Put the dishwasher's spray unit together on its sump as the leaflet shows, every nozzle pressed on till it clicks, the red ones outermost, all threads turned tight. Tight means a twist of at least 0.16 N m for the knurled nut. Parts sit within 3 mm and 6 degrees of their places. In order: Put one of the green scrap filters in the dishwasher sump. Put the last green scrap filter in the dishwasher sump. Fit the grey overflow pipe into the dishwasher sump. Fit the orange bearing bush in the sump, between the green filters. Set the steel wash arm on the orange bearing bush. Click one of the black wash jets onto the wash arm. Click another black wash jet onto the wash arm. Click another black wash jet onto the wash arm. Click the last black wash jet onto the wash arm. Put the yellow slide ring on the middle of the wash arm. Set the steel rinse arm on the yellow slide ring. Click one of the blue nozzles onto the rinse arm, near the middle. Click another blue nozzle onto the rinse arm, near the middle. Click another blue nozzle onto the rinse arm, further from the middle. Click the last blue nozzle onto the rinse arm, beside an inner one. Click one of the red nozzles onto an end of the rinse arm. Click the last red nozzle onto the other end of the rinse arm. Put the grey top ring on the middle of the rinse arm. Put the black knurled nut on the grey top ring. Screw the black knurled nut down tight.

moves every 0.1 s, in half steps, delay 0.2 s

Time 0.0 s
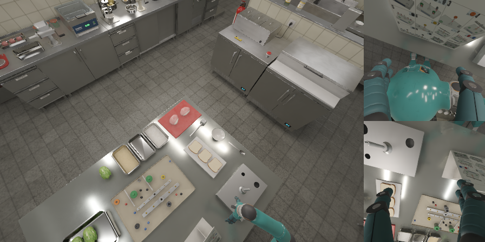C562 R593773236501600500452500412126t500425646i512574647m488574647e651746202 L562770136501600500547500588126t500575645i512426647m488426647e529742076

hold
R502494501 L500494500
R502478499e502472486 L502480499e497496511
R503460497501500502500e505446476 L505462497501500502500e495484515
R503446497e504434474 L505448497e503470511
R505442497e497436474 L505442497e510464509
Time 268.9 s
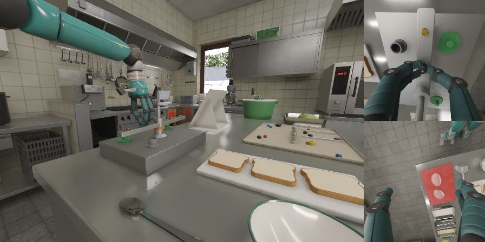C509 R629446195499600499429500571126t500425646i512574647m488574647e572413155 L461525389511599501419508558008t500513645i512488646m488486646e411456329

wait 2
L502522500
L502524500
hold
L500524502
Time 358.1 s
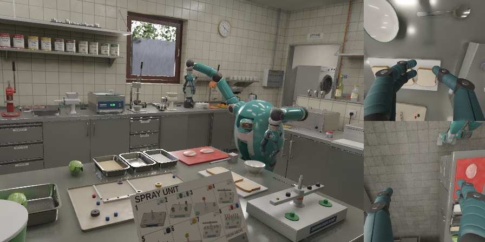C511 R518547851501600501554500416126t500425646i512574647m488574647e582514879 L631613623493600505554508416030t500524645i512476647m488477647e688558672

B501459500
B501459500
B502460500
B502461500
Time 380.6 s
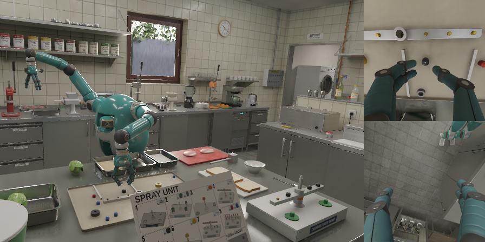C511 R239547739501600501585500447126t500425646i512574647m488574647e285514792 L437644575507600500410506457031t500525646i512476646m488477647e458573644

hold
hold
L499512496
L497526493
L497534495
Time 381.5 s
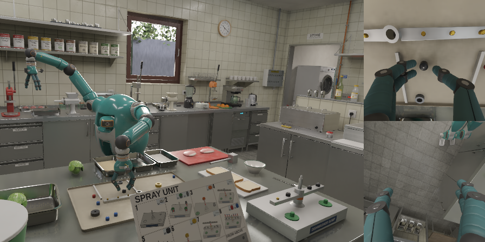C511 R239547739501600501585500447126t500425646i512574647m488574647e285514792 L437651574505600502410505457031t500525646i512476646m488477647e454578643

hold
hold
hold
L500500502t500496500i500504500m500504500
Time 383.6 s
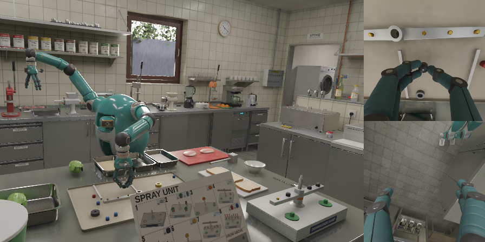C511 R239547739501600501585500447126t500425646i512574647m488574647e285514792 L437647574505600502410505457011t500514645i512486646m488487647e456575644

L500416500
L500416500
L500422502
L501452502
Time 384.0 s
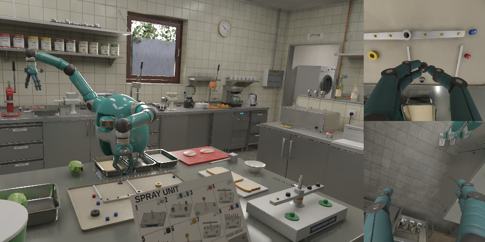C511 R239547739501600501585500447126t500425646i512574647m488574647e285514792 L437627574505600502410505457011t500514645i512485646m488487647e456567644

L502484500
hold
hold
hold
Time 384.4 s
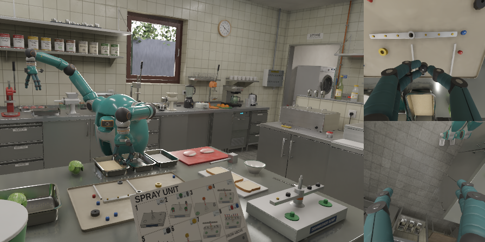C511 R239547739501600501585500447126t500425646i512574647m488574647e285514792 L437616574505600502410505457011t500514645i512485646m488487647e455563645

B498500499
B494500496
B489499493
B484499491
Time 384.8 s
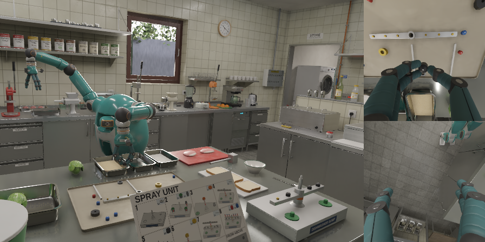C511 R239547740501600501585500447126t500425646i512574647m488574647e285514792 L437617574505600502410505457011t500514645i512485646m488487647e455563645

B480499488
B476499485
B471499483
B467499481
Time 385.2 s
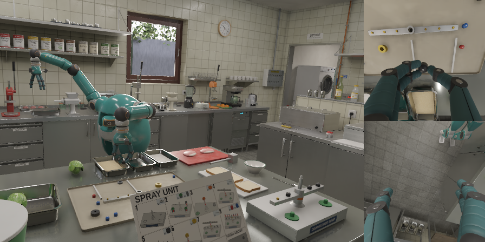C511 R242547751501600501583500444126t500425646i512574647m488574647e289514801 L435616579505600502408505460011t500514645i512485646m488487647e455563648

B463498478
B459498475
B456498473
B452499471
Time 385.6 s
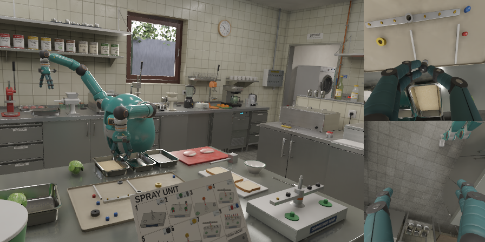C511 R249547773501600501580500439126t500425646i512574647m488574647e298514818 L431617590505600502406505466011t500514645i512485646m488487647e455563657

B448499469
B445498467
B442498465
B439498464
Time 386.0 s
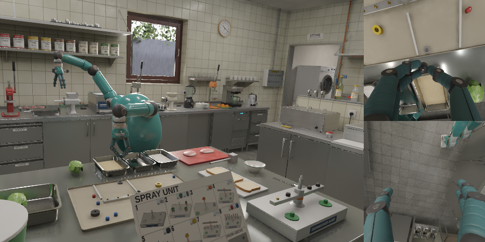C511 R262547803501600501574500433126t500425646i512574647m488574647e314514843 L426617605505600501403505474011t500514645i512485646m488487647e456563669

B437498462
L502500500 B435499461
B432499459
B430499458
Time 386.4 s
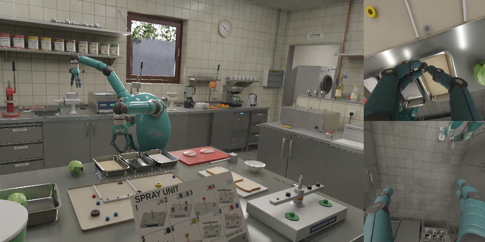C511 R281547840501600501566500425126t500425646i512574647m488574647e337514873 L422616624505600501401505485011t500514645i512485646m488487647e459563684

B429498457
B427498456
B426498455
B425499455
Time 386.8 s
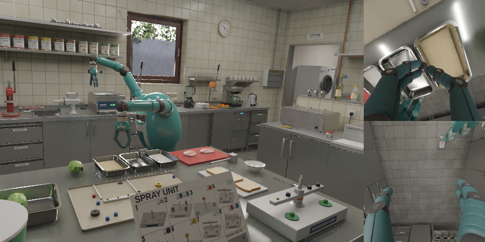C511 R308547879501600500556500417126t500425646i512574647m488574647e367514904 L421616647505600500400505498011t500514645i512486646m488487647e465563701

B424499455
B424499455
B425498455
B425498454
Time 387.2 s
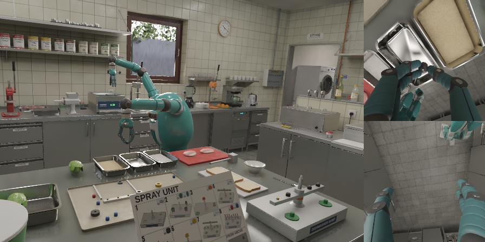C511 R343547916501600500544500410126t500425646i512574647m488574647e404514933 L422617671505600499401505512011t500514645i512486646m488487647e474563719

B425499454
B425499455
B427499456
B428498457
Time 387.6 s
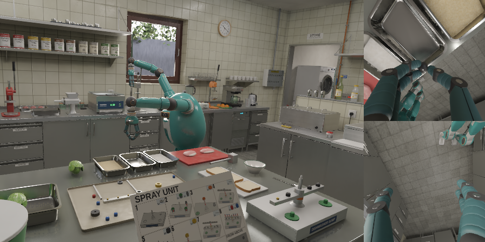C511 R382547949501600500531500405126t500425646i512574647m488574647e445514957 L426617695505600498403505525011t500514645i512486646m488487647e484563735

B430498458
B431498459
B433499460
B436499461
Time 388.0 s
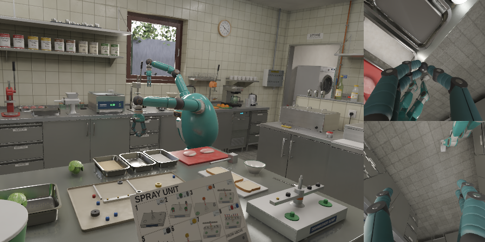C511 R422547974501600500519500402126t500425646i512574647m488574647e487514974 L434616717505600498407505538011t500514645i512486646m488487647e497563749

B438498463
B441498465
B444498466
B447498468
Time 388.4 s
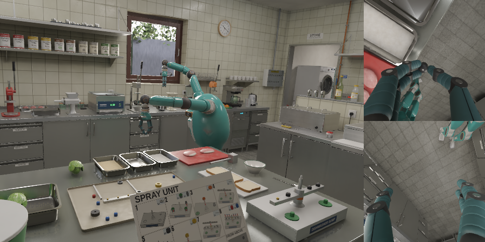C511 R462547992501600500507500400126t500425646i512574647m488574647e526514985 L444617735504600497412505548011t500514645i512486646m488487647e509563760

B451498470
B454499472
B458499475
B462499477
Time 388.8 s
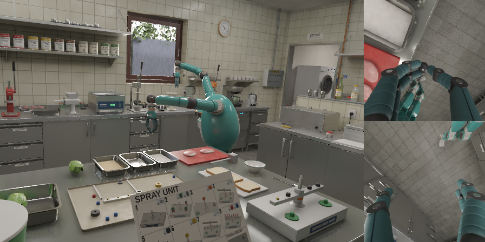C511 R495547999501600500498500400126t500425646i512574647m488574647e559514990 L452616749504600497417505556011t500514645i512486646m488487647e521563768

B466498479
B470498482
B474499485
B478499487
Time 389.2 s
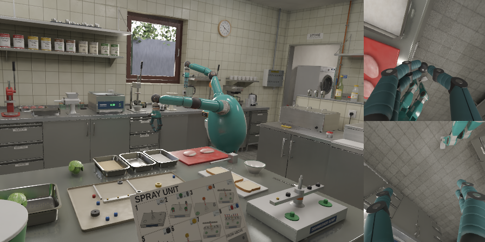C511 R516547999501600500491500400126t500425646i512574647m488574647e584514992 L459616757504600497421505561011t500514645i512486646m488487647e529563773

B482499489
B487499492
B492500495
hold
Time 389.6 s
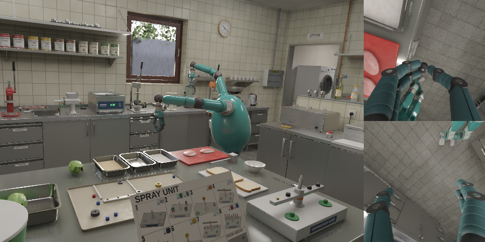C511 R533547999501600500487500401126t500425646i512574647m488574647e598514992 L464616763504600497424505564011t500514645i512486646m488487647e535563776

B499501500
B498502500
B496503500
B494505499
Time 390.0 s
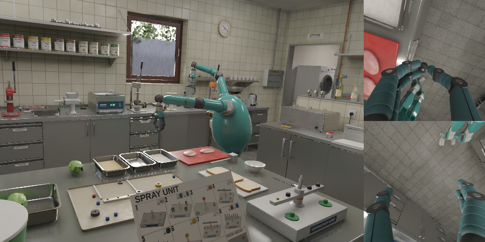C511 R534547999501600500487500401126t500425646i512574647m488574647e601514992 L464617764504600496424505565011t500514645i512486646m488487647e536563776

B493507499
B491509499
B490511499
B488513499
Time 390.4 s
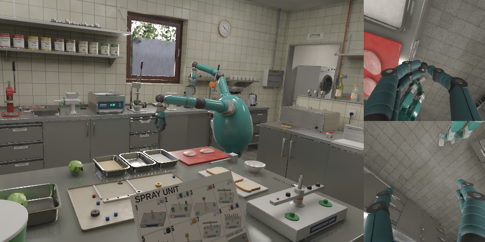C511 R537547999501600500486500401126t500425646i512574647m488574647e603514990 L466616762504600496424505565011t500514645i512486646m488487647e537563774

B487514499
B485515499
B484517498
B482519498
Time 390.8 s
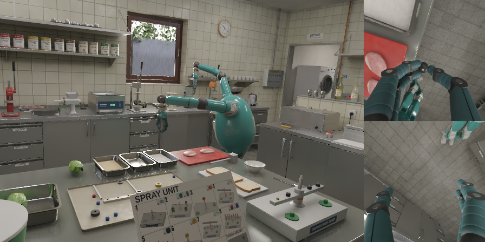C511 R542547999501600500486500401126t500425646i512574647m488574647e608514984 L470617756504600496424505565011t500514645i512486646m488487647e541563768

B481520498
B479522498
B478523498
B476525498
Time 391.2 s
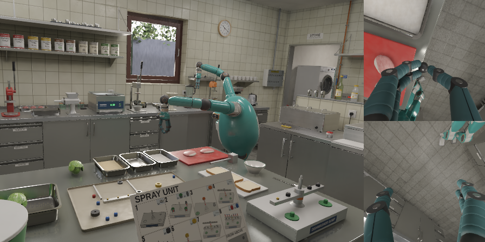C511 R549547994501600500485500401126t500425646i512574647m488574647e615514975 L476617747504600496425505566011t500514645i512486646m488487647e547563760

B475526498
B474527497
B473528497
B472530497
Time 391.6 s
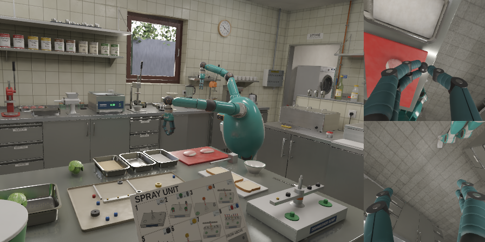C511 R559547982501600500485500401126t500425646i512574647m488574647e624514963 L484617736504600496425505566011t500514645i512486646m488487647e555563748

B470531497
B469532497
B468533497
B468535497
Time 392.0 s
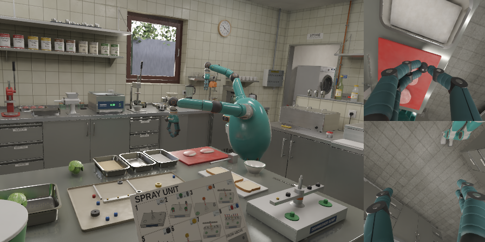C511 R570547968501600500484500401126t500425646i512574647m488574647e635514949 L493617722504600496426505567011t500514645i512486646m488487647e564563735

B467535497
B466536497
B465537497
B464538496
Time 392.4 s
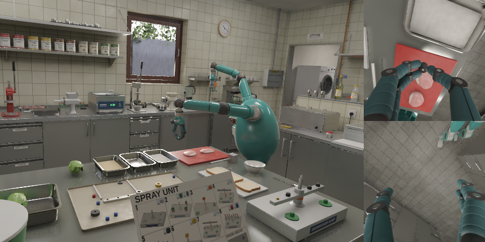C511 R583547952501600500483500401126t500425646i512574647m488574647e647514932 L504617707504600496426505568011t500514645i512486646m488487647e575563719

B463538496
B463539496
Li500504499m500506498 B463539497
B462540497
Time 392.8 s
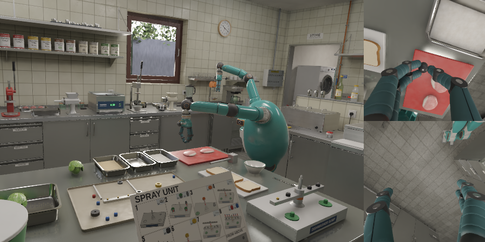C511 R597547934501600500482500402126t500425646i512574647m488574647e661514913 L516617690504600496427505568011t500514645i512486646m488487647e586563701

B461541496
B461541496
B461541496
B461541496
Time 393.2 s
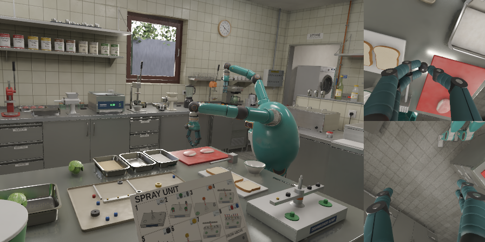C511 R610547917501600500481500402126t500425646i512574647m488574647e675514893 L526617674504600496428505569011t500514645i512485647m488487647e598563682

B461541496
B461541496
B460542496
B460542496
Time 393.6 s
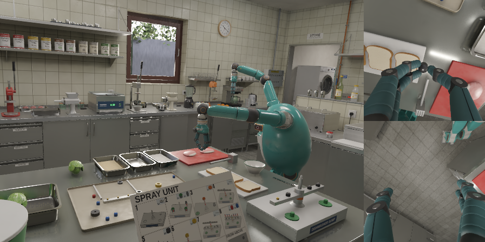C511 R627547895501600500480500402126t500425646i512574647m488574647e690514873 L539617652504600496429505570011t500514645i512485647m488487647e610563662

B461541497
B461541497
B462540496
B462540496
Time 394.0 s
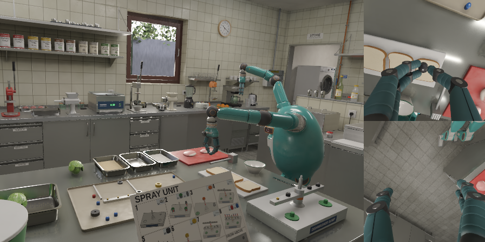C511 R641547874501600500479500402126t500425646i512574647m488574647e704514852 L551616633503600496430505571011t500514645i512485647m488487647e622563642

B462540496
B462539496
B463538496
B464538497
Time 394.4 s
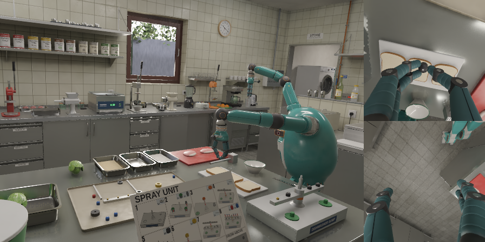C511 R653547857501600500478500403126t500425646i512574647m488574647e718514831 L561617616503600496430505571011t500514645i512485647m488487647e634563622

B465538497
B466537497
B466535497
B467534497
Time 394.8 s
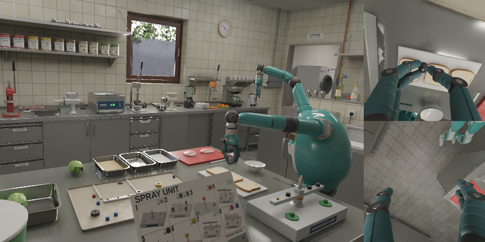C511 R668547836501600500476500403126t500425646i512574647m488574647e731514811 L573617596503600496431505572011t500514645i512485647m488487647e644563603

B468534496
B469533497
B470532497
B471530497
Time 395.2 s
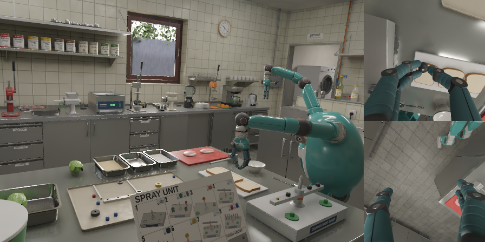C511 R680547819501600500475500403126t500425646i512574647m488574647e742514793 L582616580503600496432505573011t500514645i512485647m488487647e654563586

B472529497
B473528498
B474527498
B476525498
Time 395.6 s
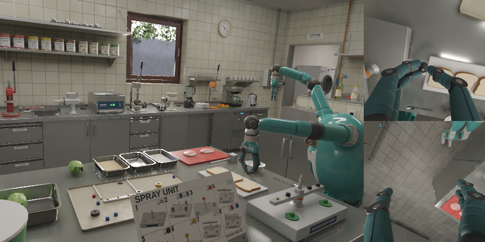C511 R690547803501600500475500403126t500425646i512574647m488574647e752514777 L590616566503600496432505574011t500514645i512485647m488487647e662563571

B477524497
B479523497
B480521498
B481519499
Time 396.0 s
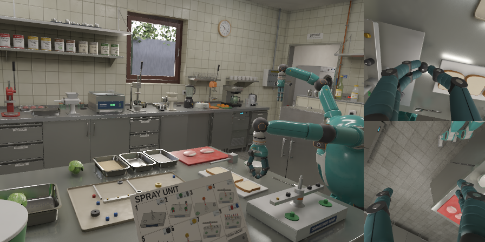C511 R698547791501600500474500403126t500425646i512574647m488574647e761514764 L597617554503600496433505574011t500514645i512485647m488487647e669563558

B483518499
B485517498
B486515498
B487513499
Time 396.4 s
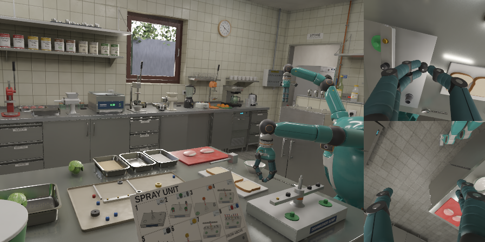C511 R704547782501600500474500404126t500425646i512574647m488574647e767514754 L601617545503600496433505574011t500514645i512485647m488487647e674563548

B489511499
B491510499
B492508499
B494506500
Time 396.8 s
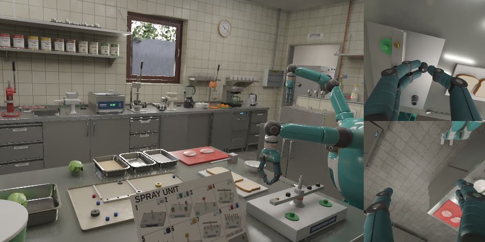C511 R709547774501600500473500404126t500425646i512574647m488574647e771514746 L605616538503600496434505575011t500514645i512485647m488487647e677563541

B495505500
hold
hold
hold
